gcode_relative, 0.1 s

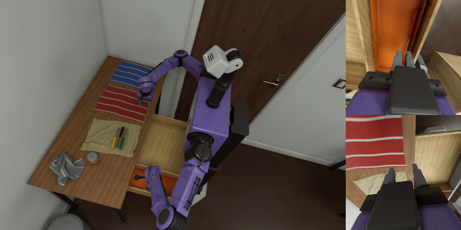R 421 -153 259, 0 -1 -100, -100 -8 0, 48. L 241 304 102, -2 0 -100, -2 100 0, 13. Base. Camera 215 655 1365, 1 -58 -82, -97 -21 14

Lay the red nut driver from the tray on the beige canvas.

T2 G91 G1 X-2.7 Y1.9 Z-11.9 A0.3 B-0.5 C-0.7 S13.2
